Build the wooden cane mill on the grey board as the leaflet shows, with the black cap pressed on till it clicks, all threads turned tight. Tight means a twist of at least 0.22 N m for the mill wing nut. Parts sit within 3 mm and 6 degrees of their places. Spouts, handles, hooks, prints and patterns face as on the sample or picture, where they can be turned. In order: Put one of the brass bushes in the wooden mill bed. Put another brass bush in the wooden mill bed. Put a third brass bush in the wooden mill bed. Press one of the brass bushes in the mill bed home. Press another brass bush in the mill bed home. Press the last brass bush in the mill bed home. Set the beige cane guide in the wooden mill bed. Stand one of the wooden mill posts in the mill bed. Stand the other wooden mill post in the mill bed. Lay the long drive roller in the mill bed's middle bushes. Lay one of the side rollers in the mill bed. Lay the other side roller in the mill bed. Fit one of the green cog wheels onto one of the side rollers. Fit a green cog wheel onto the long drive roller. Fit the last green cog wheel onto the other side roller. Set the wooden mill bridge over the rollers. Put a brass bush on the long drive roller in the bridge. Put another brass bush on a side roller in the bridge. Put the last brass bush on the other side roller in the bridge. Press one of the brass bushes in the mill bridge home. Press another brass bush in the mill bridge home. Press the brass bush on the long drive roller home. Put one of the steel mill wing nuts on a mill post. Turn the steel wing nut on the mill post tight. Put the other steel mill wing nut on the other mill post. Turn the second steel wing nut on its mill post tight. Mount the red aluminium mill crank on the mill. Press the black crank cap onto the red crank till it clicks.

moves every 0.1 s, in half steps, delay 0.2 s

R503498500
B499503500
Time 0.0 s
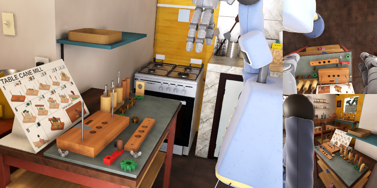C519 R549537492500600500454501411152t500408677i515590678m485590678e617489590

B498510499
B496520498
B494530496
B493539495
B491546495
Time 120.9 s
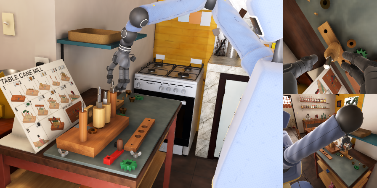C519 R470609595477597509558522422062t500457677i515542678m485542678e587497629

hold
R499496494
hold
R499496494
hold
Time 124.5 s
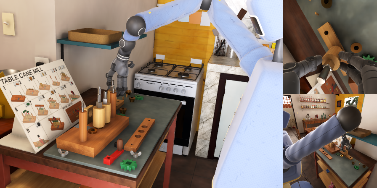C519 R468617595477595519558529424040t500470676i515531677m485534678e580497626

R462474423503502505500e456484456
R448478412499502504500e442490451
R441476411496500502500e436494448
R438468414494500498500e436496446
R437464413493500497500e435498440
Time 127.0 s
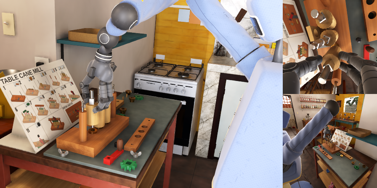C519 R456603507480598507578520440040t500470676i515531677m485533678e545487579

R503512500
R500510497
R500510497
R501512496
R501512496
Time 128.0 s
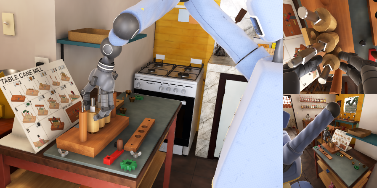C519 R457612509477597509577524441040t500470676i515531677m485533678e542490580

R500498497
R500500497t500517495i500485496m500483496
Rt500506499i500495499m500494499
Rt500499500i500501500m500501500
Rt500498500i500502500m500502500
Rt500497500i500503500m500503500
Rt500497500i500504500m500504500
Rt500491500i500508500m500507500
Ri500506500m500504500
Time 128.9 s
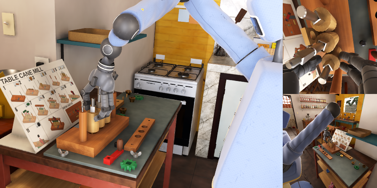C519 R457612509477597509577524441045t500467676i515533677m485536678e542490580

Rm500501500
hold
R501496498
R505480497
R510462498e518480499
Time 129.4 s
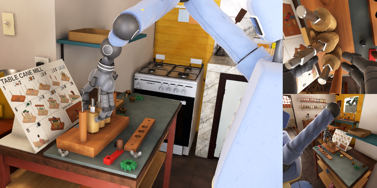C519 R457612509477597509577524441059t500458676i515540677m485541678e542490580

R513452516498494499500e533478519
R516450541497486497500e547486550
R522458569493480497500e561498583
R529468588488480498500e574508603
R538480600489484501500e582518615
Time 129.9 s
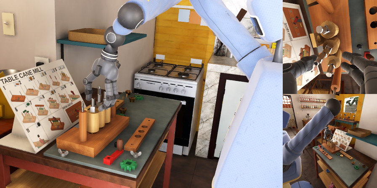C519 R460601515477597506581523446060t500458676i515540677m485540678e550486585

R543492596489488504500e584528612
R546504596489490504500e586536610
R544512592489492504500e585544605
R538522590489496504500e580552598
R530534584489500504500e571558588
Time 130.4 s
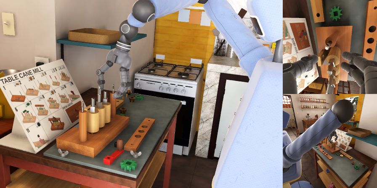C519 R470599542475596492587519455060t500458676i515540677m485540678e572490614

R517546583488504506500e561566583
R504560578487508507500e549576576
R485566570485514506500e534580566
R471564559483518505500e515578551
R473556540486516502500e504564537
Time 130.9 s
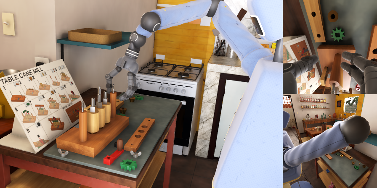C519 R475612565469593481585518450060t500458676i515540677m485540678e591507638

R482544522492510501500e498542522
R491522505e498524512
R498504499
hold
hold
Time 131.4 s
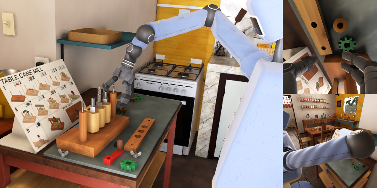C519 R469624573466591475579514441060t500458676i515540677m485540678e592520646

R501518496500502500500
R501536493
R499540494
R501532496
R503516497
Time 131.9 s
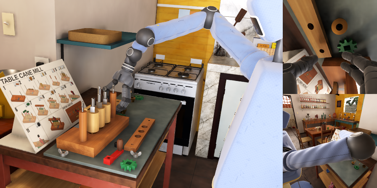C519 R469629572466591476579514440060t500458676i515540677m485540678e591523647

hold
Ri500500501
hold
hold
R509498495
R519498492e515500507
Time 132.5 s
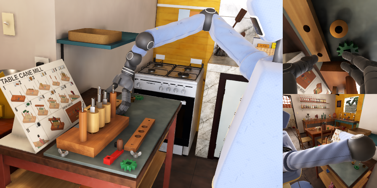C519 R469633572466591476579514440060t500458676i515541678m485540678e590525648

R528498491e521500509
R533498488e522502510
R532500490500500500500e522504510
R528500491i500506500
R516500493i500507500
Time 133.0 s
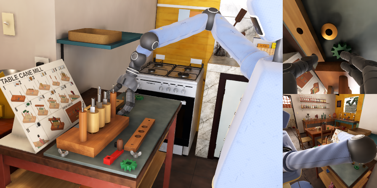C519 R475632571465591476579514440058t500458676i515536678m485540678e593525649

R507498495i500507501
R503482497i500507501
R503466497i500507501
R505462494507494495500i500502500
R509468492514486489500i500498500
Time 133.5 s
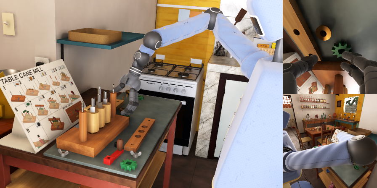C519 R478630570465591476579514440061t500458676i515542678m485540678e596524649

R513484487524476480500e446436446
R520500485530470473500
R521510484529468470500
R520516485527468470500i500499500
R516518490520474475500
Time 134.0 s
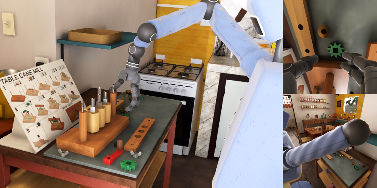C519 R483626568484598488591510459060t500458676i515541678m485540678e586510638

R512520492514482483500
R507512495508492491500
hold
hold
hold
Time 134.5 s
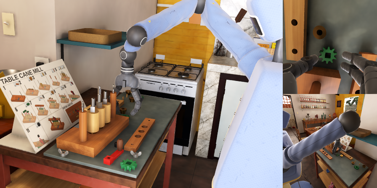C519 R486631567501600499597499475060t500458676i515541678m485540678e570503624

hold
hold
R499500494
hold
hold
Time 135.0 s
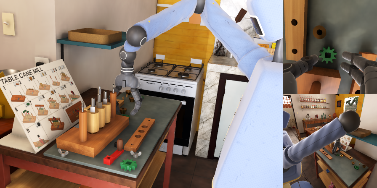C519 R486631567501600500597499475060t500458676i515541678m485540678e570503624

hold
R496514502500506500500
R492530507500510500500e483520505
R493536505
R497528500
R501514498502502501500
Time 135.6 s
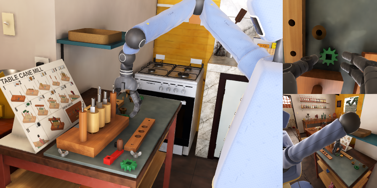C519 R485635567501600499596498472060t500458676i515541678m485540678e568505624

hold
R500502497500500500500
R500502497m500501500
Rt500503500i500496500m500496500
Rt500511500i500488500m500488500
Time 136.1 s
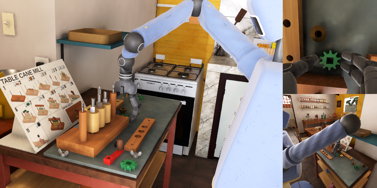C519 R485638568502600500595498470060t500458676i515540678m485540678e566507624

hold
Rt500511500i500488500m500493500
Rt500501500i500502500m500498500
Rt500505498i500501499m500494498
Rt500509497i500497498m500490497
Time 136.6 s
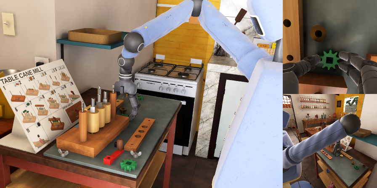C519 R485638568501600500596499470046t500464677i515532678m485535678e566507624

Rt500511497i500495498
R503498497t500511498i500494499m500488498
R503480497
R502454494t500511498
R503422487502498501500e523462485
R504402480e527448476
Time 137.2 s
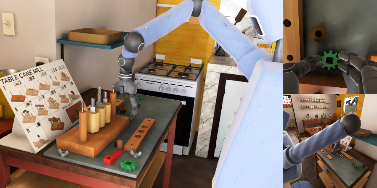C519 R485637568501600500596499470044t500466676i515531677m485534678e567506625

R503390471502496501500e530444473
R502388468e529446470
R501388467500496500500e528446466
R496390463502494501500e523448462
R491394454502492501500e511450455
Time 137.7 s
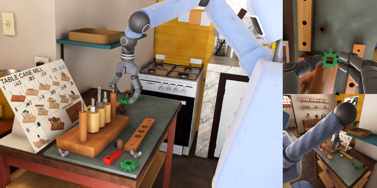C519 R485612563500600501596500473044t500466676i515531677m485534678e575492618

R478404441500490500500e496456445
R459432426501486498500e466466434
R442462412500484497500e439482425
R434490410500482497500e425494427
R437508416500482497500e425506434
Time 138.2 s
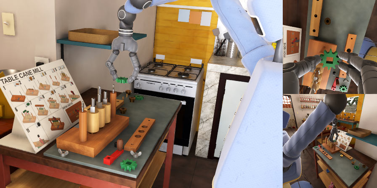C519 R480586549499600501598501481044t500466676i515531677m485534678e576479603

R453520437498488499500e438514455
R471526459500492500500
R488516483499496502500
R498504493
hold
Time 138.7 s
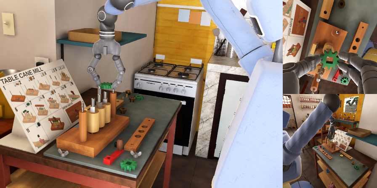C519 R466589530502600501600498494044t500466676i515531677m485534678e559479587

hold
R499504502500496500500
R498510509500492500500
R498510509
R500510503
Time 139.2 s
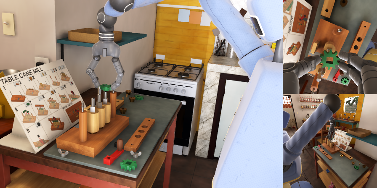C519 R466590530501600500600499496044t500466676i515531677m485534678e558480587

R503518497
R503526497t500511497m500487497
R501528498
R500528497
R501516496
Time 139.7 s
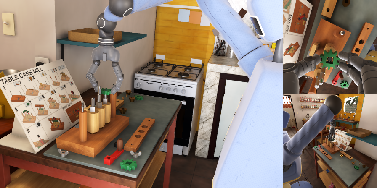C519 R465595531501600500600499499044t500466676i515531677m485534678e557483590

R501502496
hold
hold
R501498498
R501502498
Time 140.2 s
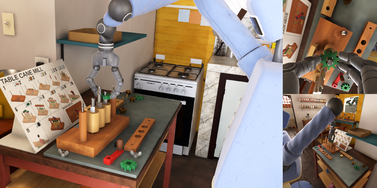C519 R465599531501600500600499498044t500466676i515531677m485534678e555485591

R501504498
R501506498
R501506498
R500508497
R500508497
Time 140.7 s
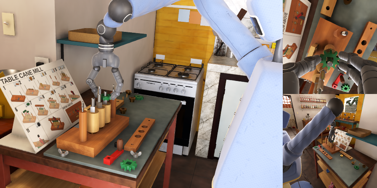C519 R465601531501600500600499499044t500466676i515531677m485534678e555485591

R503508497
R503508497
R500506497
R500506497e497504500
R501508498i500497500e497504500
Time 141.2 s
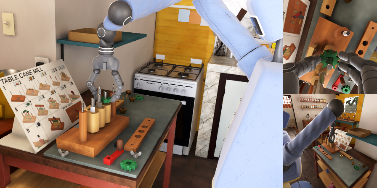C519 R466604531501600500600499499044t500466676i515531677m485534678e554487592

R503506497
R501504496
R500504497
hold
R500498497
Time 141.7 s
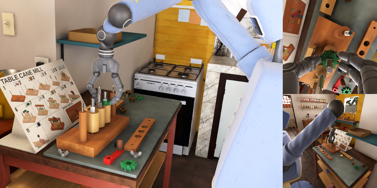C519 R466606531501600500600499499044t500466676i515531678m485534678e553488592

hold
hold
R503498497
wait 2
Rt500510497m500488497
Rt500504499i500499500m500495499
Rt500499500i500501500m500501500
Rt500498500i500502500m500502500
Rt500497500i500503500m500503500
Rt500496500i500504500m500504500
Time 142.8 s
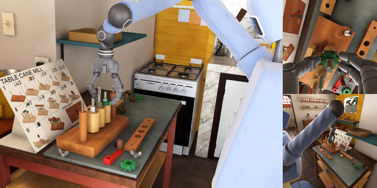C519 R466606531501600500600499499046t500465676i515532678m485535678e553488592

Rt500494500i500508500m500505500
Rm500503500
Ri500504500
hold
hold
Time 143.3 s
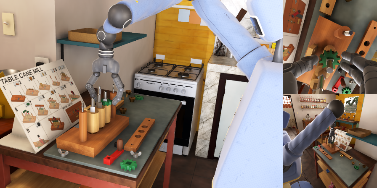C519 R466606531501600500600499499059t500459676i515540678m485540678e553488592

R500484497
R500466497
R495452483500500503500
R487444462500498503500
R486444437500494503500
R490452417501492506500
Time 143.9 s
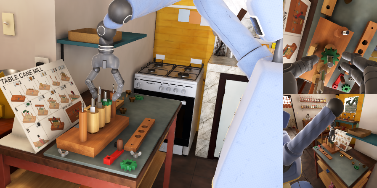C519 R465600530500600500600500498059t500458676i515540678m485540678e555485591

R506470407501490506500e491482457
R525484405499488504500e493486464
R540506409500488503500
R547528417500490500500
R547548420498490499500
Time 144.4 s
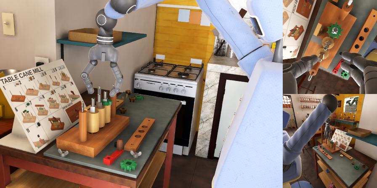C519 R465590509497600500600503507059t500458676i515540678m485540678e553479578

R547562422500492497500
R546568427500494497500e458526476
R546570427498494496500e456530475
R547570430498494496500
R547570432500494497500
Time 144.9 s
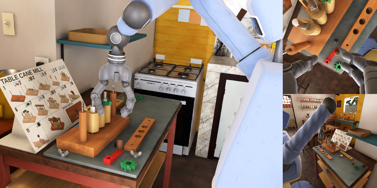C519 R478604488497600501599503515059t500458676i515540678m485540678e545483572

R545570431500492497500
R542566436498494496500
R534562448498496496500
R522550466e469528475
R513530484500498500500
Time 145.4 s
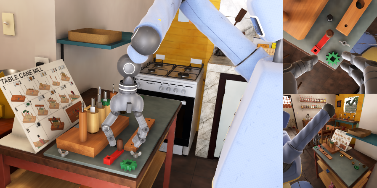C519 R491623470500600500598499521059t500458676i515540678m485540678e532493562

R505510494
hold
hold
hold
hold
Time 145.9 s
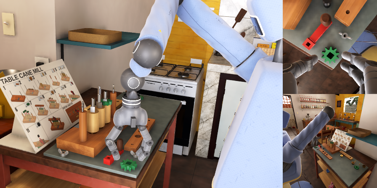C519 R494631465501600500597499522059t500458676i515540678m485540678e528496558

R503498500
hold
hold
R502518501501500498500
R502534501
R501536498
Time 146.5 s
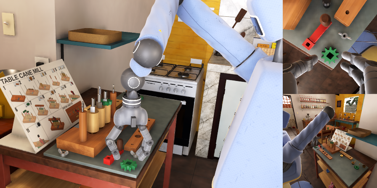C519 R494631465501600500597499522059t500458676i515540678m485540678e528496558

R501528498500500500500
R501516498
hold
Rt500500501
Ri500501500
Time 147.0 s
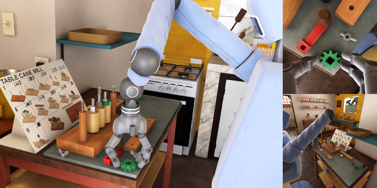C519 R494638466502600500597498522059t500458676i515540678m485540678e524501558

Rt500503501i500496500m500496500
Rt500511500i500488500m500488500
Rt500512500
Rt500512500i500490500m500501500
Rt500501500i500500499m500499500
Rt500505498i500498499m500495499
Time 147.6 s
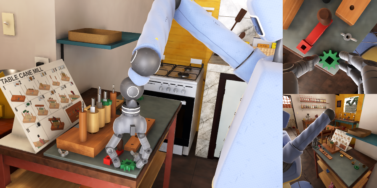C519 R494638466501600500597499522048t500462677i515532678m485534678e524501558

Rt500510497i500495498m500491498
Rt500513496i500493498m500489497
R503500500t500512497
R503484500m500489498
R499464504501502498500t500511498
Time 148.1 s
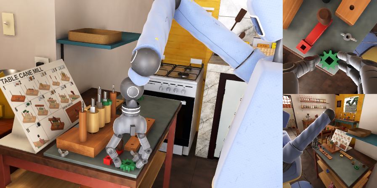C519 R494638466501600500597499522044t500464676i515527677m485534678e524501558

R488442518500508500500
R477426535500514500500e539464534
R469420552500518500500e545462539
R462418559500520500500e544466541
R459420560500520500500e541470538
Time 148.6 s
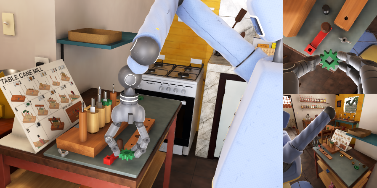C519 R491628470502600500599498517042t500466676i515527677m485534678e530495562

R459422560501520498500e540472530
R459422560503522500500e540472524
R459422560502522501500e538472520
R459422560502522501500e536472516
R459424560502522501500e531476510
